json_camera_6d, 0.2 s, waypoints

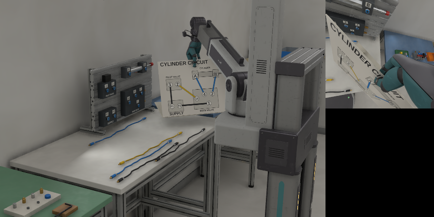R 171 -236 2645, 18 97 -18, -36 23 91, 0, tips 16 42 122, 20 53 121, 3 51 124, -12 50 118, -27 50 106. Base. Camera 809, 0 -96 -27
{"arm": {"position": [0.171, -0.236, 2.645], "rotation": [-0.918, 0.095, -0.385, -0.356, 0.230, 0.906], "gripper": 0.000, "thumb": [0.016, 0.042, 0.122], "index": [0.020, 0.053, 0.121], "middle": [0.003, 0.051, 0.124], "ring": [-0.012, 0.050, 0.118], "little": [-0.027, 0.050, 0.106]}, "base": [0.000, 0.000, 0.000]}

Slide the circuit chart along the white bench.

{"arm": {"position": [0.186, -0.241, 2.659], "rotation": [-0.958, 0.074, -0.278, -0.255, 0.224, 0.941], "gripper": 0.000, "thumb": [0.020, 0.076, 0.100], "index": [0.020, 0.035, 0.112], "middle": [0.005, 0.038, 0.116], "ring": [-0.012, 0.050, 0.118], "little": [-0.027, 0.050, 0.107]}, "base": [0.000, 0.000, 0.000]}
